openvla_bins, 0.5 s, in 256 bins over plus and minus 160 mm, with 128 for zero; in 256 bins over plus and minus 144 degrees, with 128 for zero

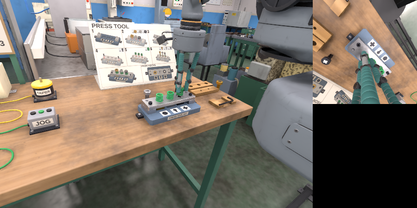R 91 -63 614, -7 86 50, 49 47 -74, 24. Camera 335, 7 -86 -50

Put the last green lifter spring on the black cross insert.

128 134 132 128 128 128 33
